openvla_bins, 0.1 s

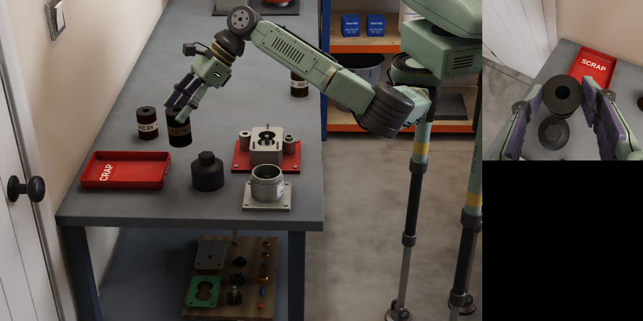R -141 -116 1565, -62 77 18, -36 -48 80, 53. Base. Camera 916, -4 -85 -52

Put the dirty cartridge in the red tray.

109 126 135 129 132 132 100 128 128 128
